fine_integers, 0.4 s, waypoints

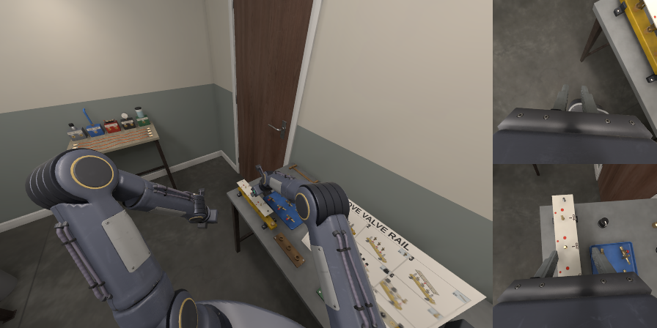R 649 115 131, 40 30 -86, 72 -69 9, 66. L 415 297 132, 35 10 -93, 26 -97 0, 24. Base. Head 15 39. Camera 57 24 798, 75 20 -63, 26 -97 0
64874,11462,13059,-26744,-11745,-7638,6648,41480,29724,13231,-30142,-3950,-5577,2361,0,0,0,2614,6734

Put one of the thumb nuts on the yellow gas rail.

63999,79,20864,-28090,-10213,-7181,5648,41488,29709,13230,-30131,-3946,-5588,2361,-1,-2,-1,2611,6734
